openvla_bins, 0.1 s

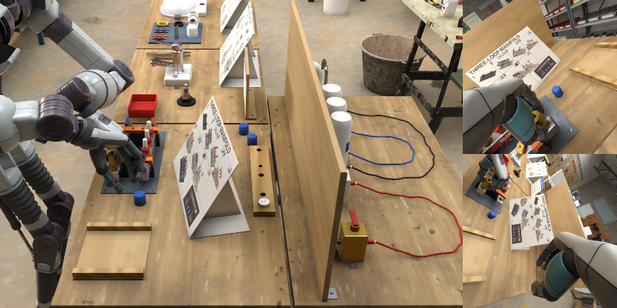R -266 68 1408, 37 89 25, 56 -43 70, 36, tips 21 30 153, 30 86 155, 5 87 155. L -403 14 1885, -1 83 56, -97 -13 18, 26, tips 21 -34 153, 29 -81 155, 6 -80 155. Base. Camera 1185, 1 -83 -56

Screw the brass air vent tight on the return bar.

128 128 128 128 128 128 77 128 128 128 128 128 128 128 128 128 128 128 128 128 128 128 20 128 123 127 128 131 126 128 129 128 128 128 128
